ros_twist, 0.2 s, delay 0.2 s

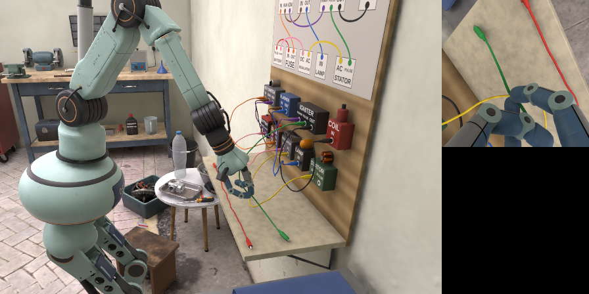R 489 -258 89, 46 -9 -88, -50 80 -34, 11, tips 0 28 102, 6 -2 141, -6 -1 142. Base. Camera 329 -1035 547, 9 92 -37, 100 -9 1

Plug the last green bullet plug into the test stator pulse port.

twist: {linear: {x: -0.019, y: 0.021, z: -0.045}, angular: {x: 0.00, y: 0.00, z: 0.00}}
gripper: {position: 0.010}
thumb: {thumb_x: 0.000, thumb_y: -0.003, thumb_z: -0.005}
index: {index_x: 0.000, index_y: 0.000, index_z: 0.000}
middle: {middle_x: 0.000, middle_y: 0.000, middle_z: 0.000}
cmd_vel: {linear: {x: 0.000, y: 0.000}, angular: {z: 0.00}}
